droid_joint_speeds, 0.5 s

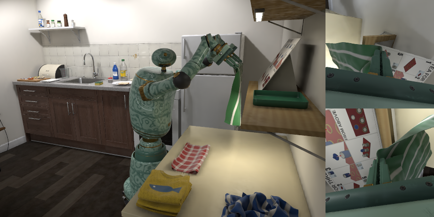R joints 123 31 -59 91 110 -130 6, 617 -186 1253, 76 0 -65, -65 0 -76, 4. L joints 132 24 -73 86 109 -118 8, 622 112 1255, 77 0 -64, 64 0 77, 2. Torso joints 216. Base. Camera 709 -1559 1392, -35 90 -27, 94 35 -2

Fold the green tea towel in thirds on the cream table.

[0.00, 0.00, 0.00, 0.00, 0.00, 0.00, 0.00, 1.00, 0.00, 0.00, 0.00, 0.00, 0.00, 0.00, 0.00, 1.00, 0.000, 0.000, 0.000, 0.000]
